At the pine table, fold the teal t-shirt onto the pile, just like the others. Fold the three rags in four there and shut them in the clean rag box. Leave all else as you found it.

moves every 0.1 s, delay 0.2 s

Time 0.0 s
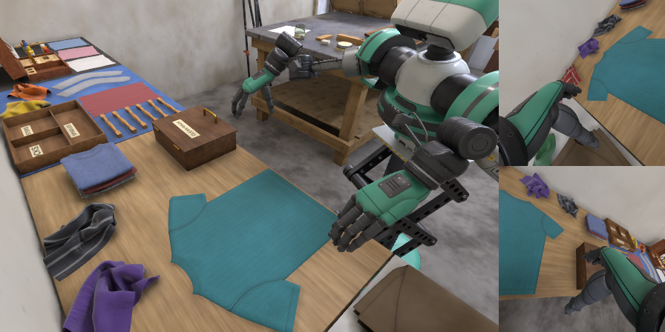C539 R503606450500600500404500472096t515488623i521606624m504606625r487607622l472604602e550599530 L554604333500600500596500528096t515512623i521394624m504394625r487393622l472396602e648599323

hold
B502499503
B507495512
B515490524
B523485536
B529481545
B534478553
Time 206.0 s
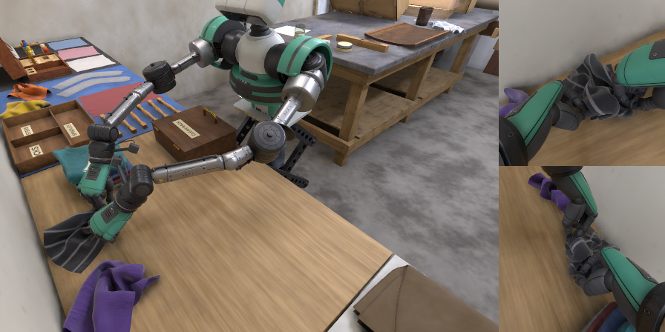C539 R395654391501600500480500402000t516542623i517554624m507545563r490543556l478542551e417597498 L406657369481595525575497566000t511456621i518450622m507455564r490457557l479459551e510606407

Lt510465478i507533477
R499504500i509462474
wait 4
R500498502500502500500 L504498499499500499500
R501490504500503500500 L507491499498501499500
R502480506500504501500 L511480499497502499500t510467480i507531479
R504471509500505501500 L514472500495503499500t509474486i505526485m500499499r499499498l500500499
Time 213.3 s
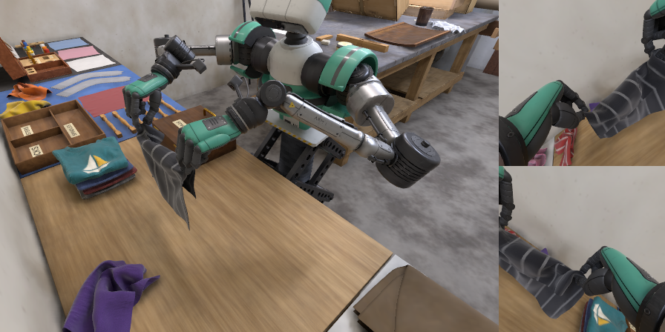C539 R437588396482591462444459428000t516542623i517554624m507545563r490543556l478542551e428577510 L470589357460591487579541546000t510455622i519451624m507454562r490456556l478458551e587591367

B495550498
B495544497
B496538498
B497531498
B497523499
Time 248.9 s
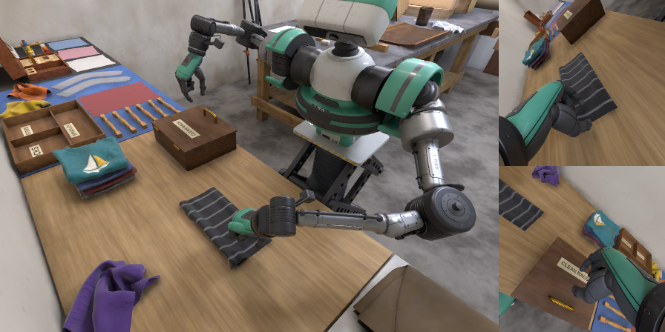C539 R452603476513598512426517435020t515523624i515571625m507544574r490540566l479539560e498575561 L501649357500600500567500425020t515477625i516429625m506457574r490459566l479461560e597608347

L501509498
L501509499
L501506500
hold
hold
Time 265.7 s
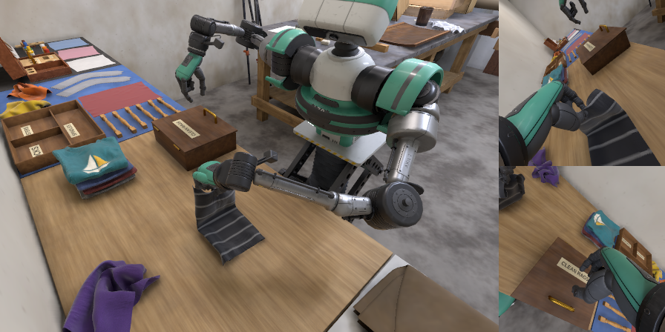C539 R452603476513598512426517435020t515523624i515571625m507544574r490540566l479539560e498575561 L476631384487598515562520424000t515459622i517445624m507455563r490457556l478458551e575610354

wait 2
L504500496502500501500
L508501491504500503500
L512503486506500505500
L514505483507500507500
L514507482508501507500
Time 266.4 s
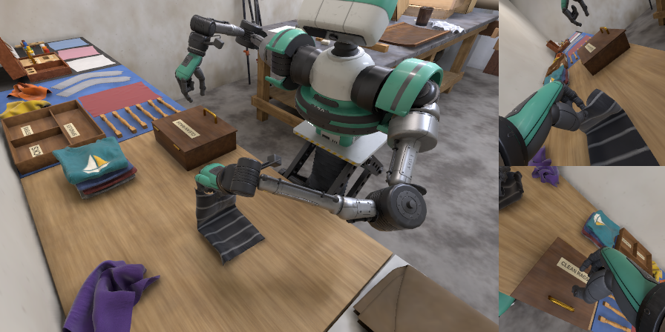C539 R452603476513598512426517435020t515523624i515571625m507544574r490540566l479539560e498575561 L478631382484597519561525425000t515459622i517445624m507455563r490457556l478458551e578611353

L513508483508501507500
L512510484508500507500
L512512485508500506500
L511514485508500506500
L510517486508500507500
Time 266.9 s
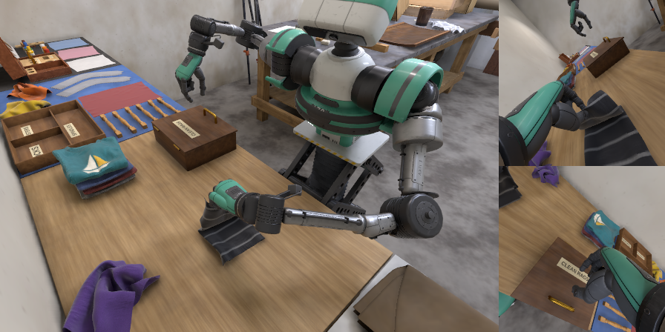C539 R452603476513598512426517435020t515523624i515571625m507544574r490540566l479539560e498575561 L485636373471590531557543429000t515459622i517445624m507455563r490457556l478458551e589618353

L509519488508500506500
L508520489508500506500
L507520491507500505500
L506520493505501505500
L504516495504501504500e501504504
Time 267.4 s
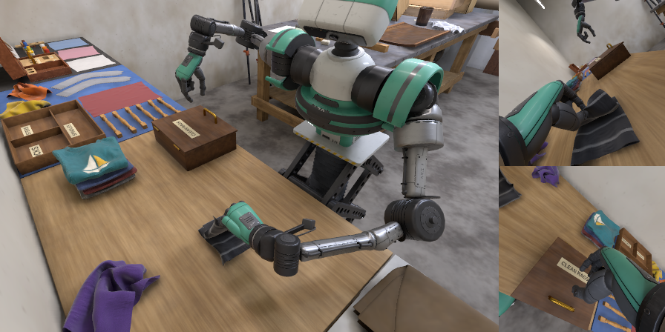C539 R452603476513598512426517435020t515523624i515571625m507544574r490540566l479539560e498575561 L490645367461581544551559437000t515459622i517444624m507455563r490457556l478458551e595625357

L502512496503500502500
L501507498
hold
hold
hold
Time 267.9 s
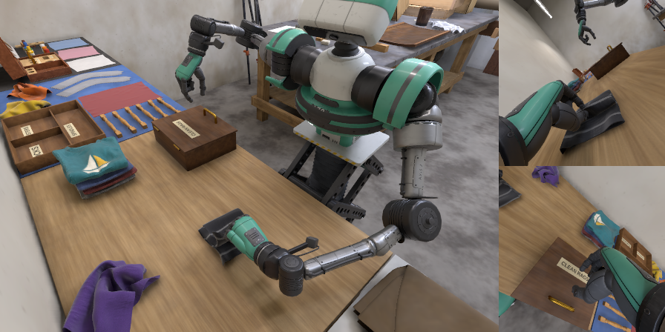C539 R452603476513598512426517435020t515523624i515571625m507544574r490540566l479539560e498575561 L492652365457577548547564440000t515459622i517444624m507455563r490457556l478458551e596628360

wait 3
L500499500t506464479i508536477
L501498499499500500500t503477489i504525488m500501503r500501502l501501502
L501497499498500499500t501499499i501504498m500501507r500502507l501501503
L501496498497500498500t500508502i499495501r500502506l500502505
L502497498497500498500t499513502i497489502m500500504l500501503
L503497496497500498500t500510502i498492502m500500502r500500502
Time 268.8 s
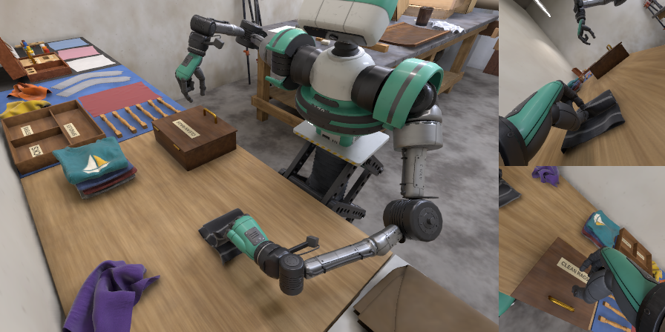C539 R452603476513598512426517435020t515523624i515571625m507544574r490540566l479539560e498575561 L492651365458577547548563439000t516459623i517445624m507456565r490458557l478459552e596627359

L506497492495500496500t500507500i499493500m499500502r500500502l500500502
L509497488493500494500t500501500i500499500m499500502r500500502
L513497484492500493500t500502500i500497500m500500502r500500502
L515497481492500493500i500498500m500500502r500500502l501500502
L515496480492500493500t500503500i500497500m500500502
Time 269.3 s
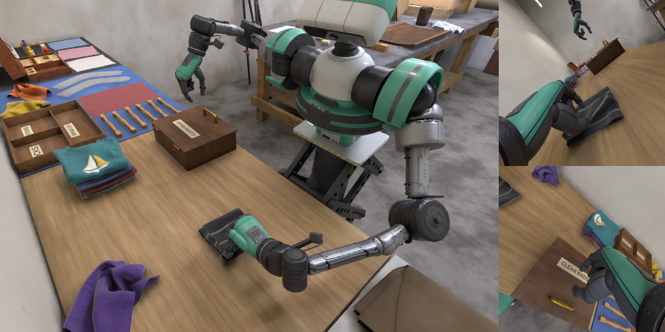C539 R452603476513598512426517435020t515523624i515571625m507544574r490540566l479539560e498575561 L495650361464584540552554434012t515472624i515434625m506456572r490460564l478460557e598624356

L515495481492499493500t500501500i500499500
L513493483493498493500t500502500i500498500
L512492485494498493500
L511489486494498494500t500502500i500498500l500501500
L510487487494497494500
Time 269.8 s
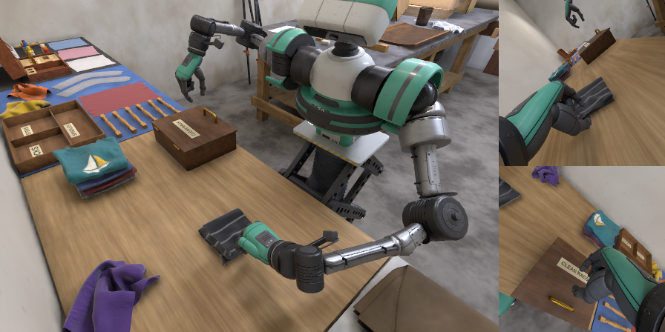C539 R452603476513598512426517435020t515523624i515571625m507544574r490540566l479539560e498575561 L503648351475593528559537429015t515475625i515432626m506456574r490460566l479460559e602618352

L509484488495496494500t500502500
L508480490495495495500i499498500
L508477491495495495500e506484492
L507476492495496494500i500499500e503484492
L505479494496497495500t500501500e500487494
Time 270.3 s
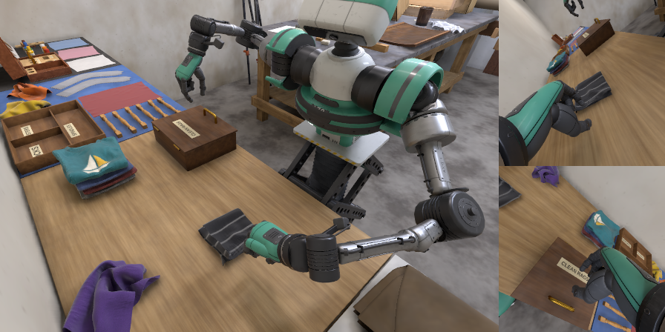C539 R452603476513598512426518435020t515523624i515571625m507544574r490540566l479539560e498575561 L509640344484597517567523430019t515477625i515430626m506456574r490460566l479461559e605612348

L503485496497498497500
L501491498
hold
hold
hold
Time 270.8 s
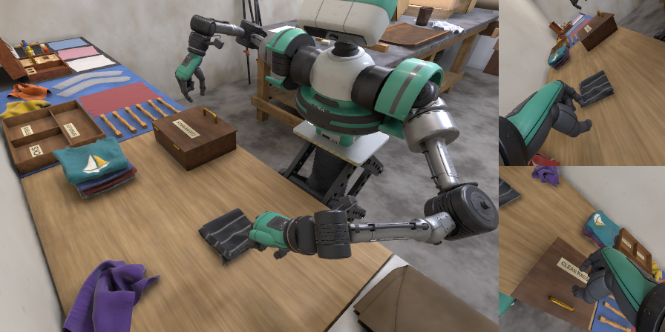C539 R452603476513598512426517435020t515523624i515571625m507544574r490540566l479539560e498575561 L511631341490599510572514432020t515478625i515429626m506456574r490460566l479461559e606606345

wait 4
R501502507498500499500
R502505515496501498500
R505508523494501497500
R506511527493501496500
R506514525492502495500
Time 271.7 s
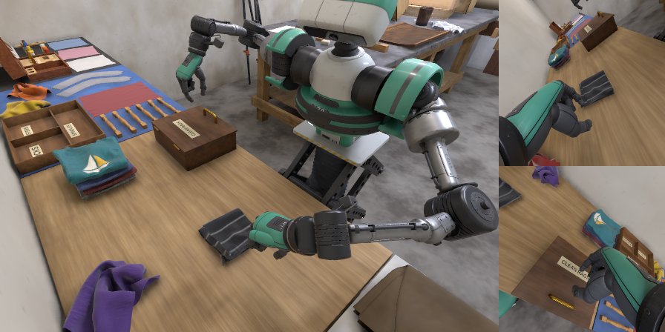C539 R452605478515599509426517434020t515523624i515571625m507544574r490540566l479539560e502575563 L511631341490599510572514432020t515478625i515429626m506456574r490460566l479461559e606606345

R506516522492502495500
R506518517492501495500 L500500500
R505519514493501495500e523508503
R505519509494501496500e518508502
R505520505496501498500e513506500
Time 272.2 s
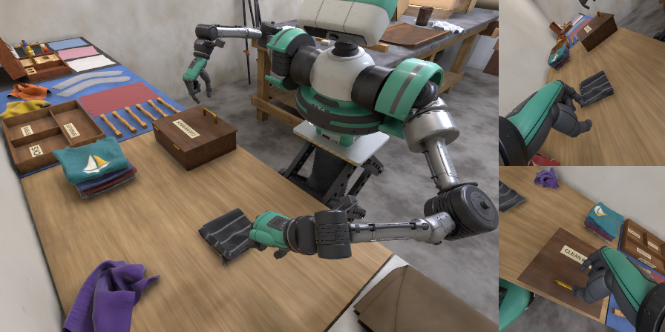C539 R455612490523597495426514434020t515523624i515571625m507544574r490540566l479539560e521578568 L511631341490599510572514432020t515478625i515429626m506456574r490460566l479461559e606606345

R506522501
R507523498
R507520496500500500500
R505515496
R503508498
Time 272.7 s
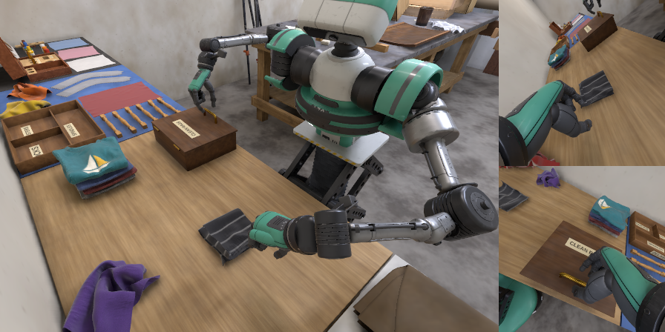C539 R458624493527596490426514434020t515523624i515571625m507544574r490540566l479539560e528580569 L511631341490599510572514432020t515478625i515429626m506456574r490460566l479461559e606606345

hold
R500500500
hold
Rt501501500
Rt500505499i500496499r500501499l500500499
Rt500502500i500498500l500499500
Rt500505499i500495499l500500499
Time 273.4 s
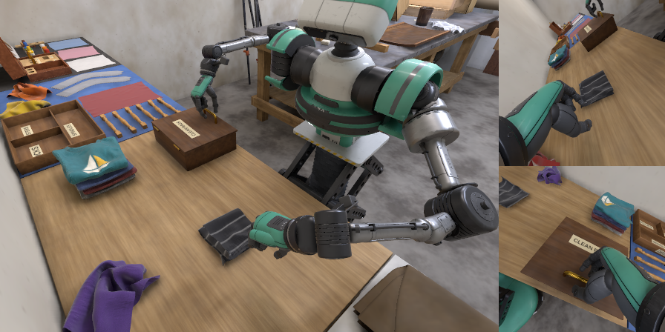C539 R459628492527596489426513434020t515523624i515571625m507544574r490540566l479539560e528580569 L511631341490599510572514432020t515478625i515429626m506456574r490460566l479461559e606606345

Rt501516496i502484496m500500498r500500498l500500498
Rt500500501i500499500m499500500r500500501l500500501
Rt501509498i501492498m500500499r500500499l500500499
Rt500492502i499508502m500500501r500500501l500500501
Rt500496502i499504502m500500501
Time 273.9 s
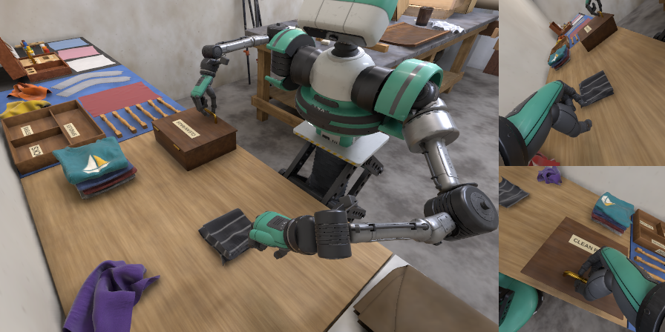C539 R459628492527596489426514434003t515533622i516560623m506544573r490540565l479539558e528580569 L511631341490599510572514432020t515478625i515429626m506456574r490460566l479461559e606606345

Rt500499501i499503501
Rt501510498i501492498m500500498r500500498l500500499
Rt500502500i500499500m500500501r500500501l501500500
Rt500505499i500498500m500500501r500500501
Rt500512496i501491497m500500498r500500498l500501498
